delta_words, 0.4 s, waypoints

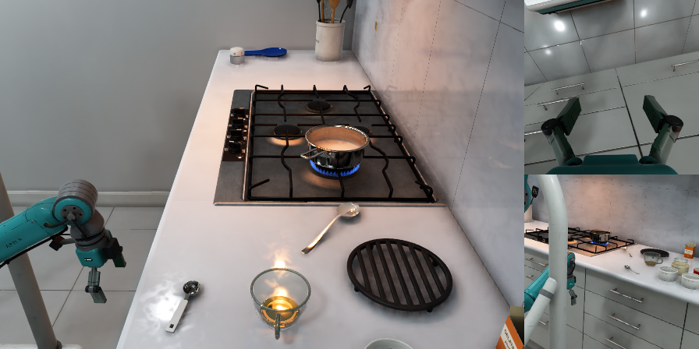R -343 733 762, 12 99 5, 15 -7 99, 96. Camera 1462, 0 50 86, 100 0 0

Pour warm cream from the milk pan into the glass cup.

R right 23 up 82 away 56 tipaway 6 cw 7 tipright 9 close 6
